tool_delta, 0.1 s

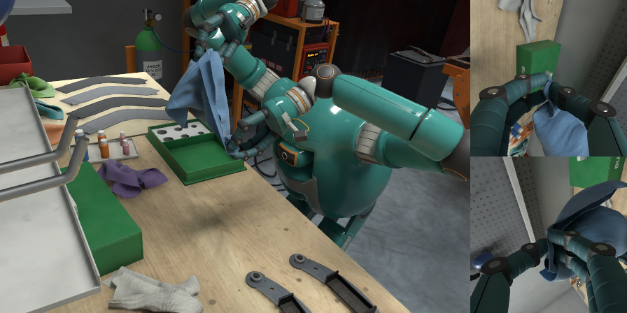R -52 236 800, -55 45 -71, 45 87 20, 0, tips 0 -6 144, 12 7 145, -12 9 146. L 28 390 696, -76 54 -35, -38 -82 -43, 0, tips 0 6 143, 12 -9 146, -12 -9 145. Base. Camera 654, 4 51 86, 100 -7 0

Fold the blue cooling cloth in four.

R500495507514498499500t500508496i500494497m500492497 L496511505486498501500t500492496i500507497m500506498
